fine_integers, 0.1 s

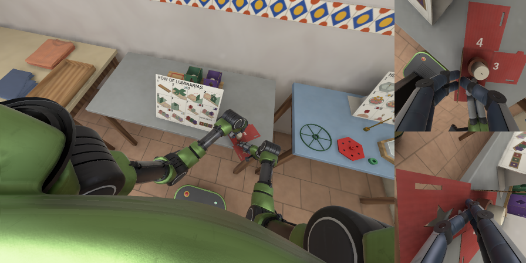R 496 -172 6, 43 58 -69, 40 56 73, 0, tips 0 19 140, 12 18 157, -12 18 157. L 520 -94 100, 0 0 -100, 64 -77 0, 0, tips 0 5 142, 12 -7 144, -12 -8 145. Base. Camera 91 18 908, 43 12 -90, 27 -96 0
49641,-17186,613,8272,25439,10926,0,0,1915,13965,1151,1802,15671,-1152,1808,15678,52024,-9399,10001,-29534,-10681,1,0,0,548,14192,1152,-746,14445,-1151,-757,14463,0,0,0

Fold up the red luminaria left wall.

49273,-17427,-251,8438,25648,10664,0,0,3402,12653,1151,-1890,14455,-1152,-2055,14264,52148,-9477,9642,-29536,-10682,-4,0,0,-1379,12965,1151,962,13557,-1151,1134,13579,-19,-10,-1
